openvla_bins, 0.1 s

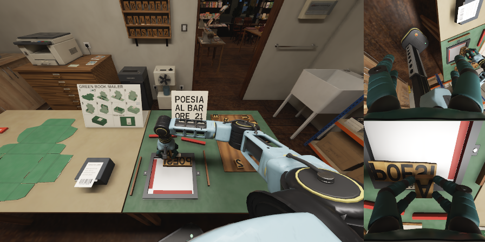R -74 179 652, 1 72 69, -100 3 -3, 33, tips 19 -25 131, 19 24 131, -19 24 131, -19 -25 131. L -473 280 148, 35 55 76, 28 -84 47, 112, tips 19 66 131, 19 -66 131, -19 -66 131, -19 66 131. Base. Camera 654, 0 -72 -70

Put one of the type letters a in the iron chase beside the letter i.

118 131 127 129 129 129 41 128 128 128 128 128 128 128 128 128 128 128 128 128 128 128 128 128 128 255 128 128 128 128 128 128 128 128 128 128 128 128 128 128 128
